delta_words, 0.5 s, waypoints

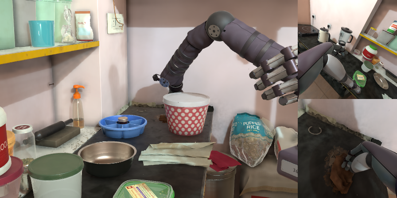R 91 427 1467, -23 97 -9, 38 18 91, 0, tips 16 60 132, 21 38 137, 5 36 135, -11 39 134, -28 45 121. L 205 74 482, -55 54 64, 77 4 63, 114, tips 15 24 137, 21 -109 141, 4 -109 141, -13 -110 136, -28 -111 118. Camera 439, 0 23 97, 100 0 0

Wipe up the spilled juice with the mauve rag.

R left 13 down 2 away 30 tipaway 0t503515491i496487492m500497499r499504502l500500500 L right 0 tipaway 0
